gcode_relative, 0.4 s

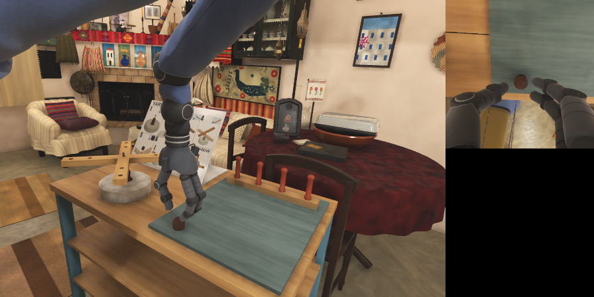R 557 -118 73, 0 0 -100, 19 -98 0, 43, tips 0 -33 176, 15 32 178, -15 32 178. Base. Camera 188 -628 446, 69 66 -31, 70 -71 5

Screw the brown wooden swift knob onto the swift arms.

G91 G1 X0.2 Y0.0 Z-26.8 A0.0 B0.0 C0.0 S32.7
M100 (thumb) 0.0 1.5 0.6
M100 (index) 0.0 -2.4 0.4
M100 (middle) 0.0 -1.3 0.6
